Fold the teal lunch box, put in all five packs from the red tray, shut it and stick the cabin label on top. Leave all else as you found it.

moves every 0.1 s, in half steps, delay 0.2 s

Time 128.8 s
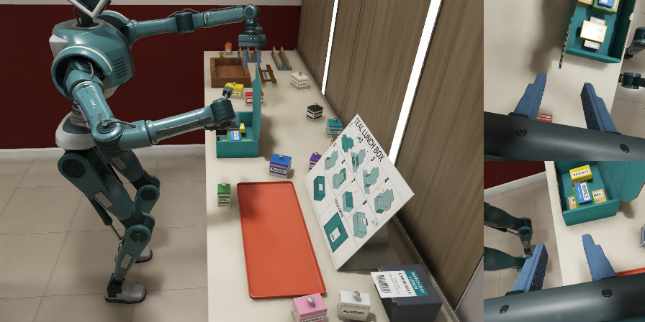C533 R489657540495564576600500506045e419634481 L516653660502593463400500494045e443617696

R613494544
R609494544
R595500547498502498500
R589510550
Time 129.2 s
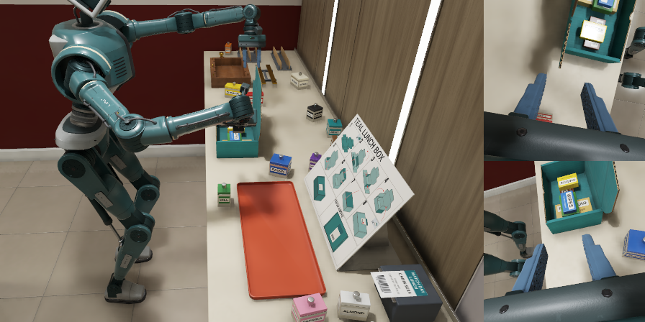C533 R504656546495564577600500507045e434636493 L516653660502593463400500494045e443617696

R564512538
R529506518500502500500
hold
hold
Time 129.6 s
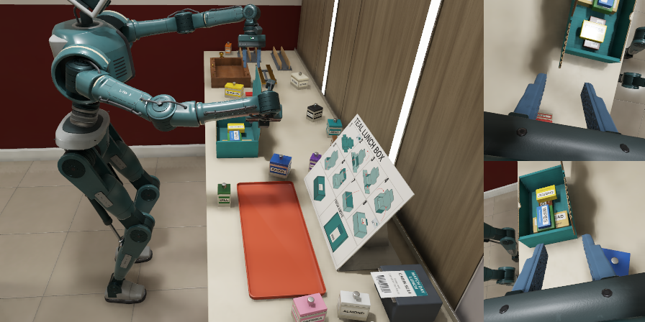C533 R522657555495564576600500507045e450631514 L516653660502593463400500494045e443617696

hold
hold
R505526538500500500490 L506540478500500500490
R507552579500500500480e506526524 L511578457500502500480
